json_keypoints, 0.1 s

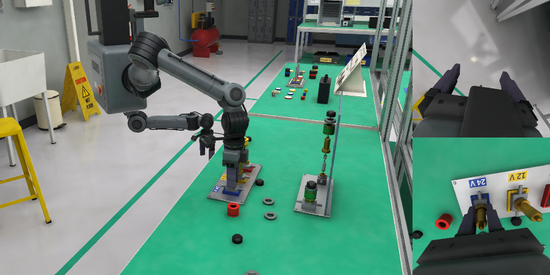R 178 -688 850, 0 0 -100, 71 71 0, 27. L 461 41 564, 0 0 -100, 0 -100 0, 94. Base. Camera -407 -1630 1468, 42 82 -39, 89 -46 0
{"right": {"points": [178.2, -688.0, 970.4, 161.7, -704.7, 850.4, 194.6, -671.6, 850.4]}, "left": {"points": [461.5, 41.1, 684.4, 461.4, -15.9, 564.4, 461.5, 98.1, 564.3]}, "base": [0.0, 0.0, 0.000]}

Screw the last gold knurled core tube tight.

{"right": {"points": [178.3, -688.1, 970.5, 153.1, -706.2, 850.6, 203.3, -670.3, 850.5]}, "left": {"points": [461.5, 41.0, 684.4, 461.5, -16.0, 564.4, 461.5, 98.0, 564.4]}}
